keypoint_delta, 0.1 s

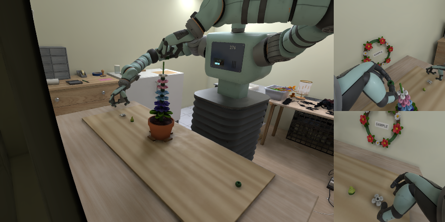R -216 333 852, 29 87 -40, -81 0 -58, 27, tips 13 12 91, 13 66 91, 5 37 62. L 2 66 637, -25 86 44, 87 0 49, 5, tips 14 -26 90, 15 -50 92, 5 -37 54. Camera 1207, 2 37 93, 100 -5 0

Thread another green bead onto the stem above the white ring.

R504510494504499502497499497t500499500i500500500m500500500 L496502507495499498504499503t500496499i501504498m500500500
